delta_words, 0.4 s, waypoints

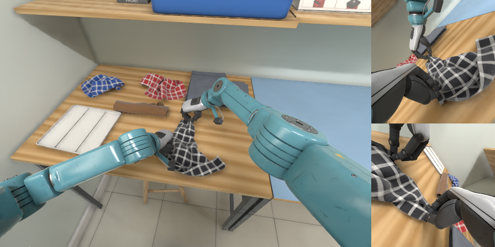R 24 517 478, 1 98 20, -96 -5 27, 1, tips 16 41 123, 20 56 125, 5 57 124. L -68 518 317, 1 100 3, -29 3 -96, 0, tips 14 -43 123, 20 -55 125, 5 -53 124. Base. Head 9 49. Camera 1330, 0 75 66, 100 0 0

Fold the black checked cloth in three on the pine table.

R right 13 up 26 away 9 tipnear 3 cw 5 tipleft 1 close 1t499503499i500496498m500499500 L right 0t503486495i499512495m500503499 B500500500
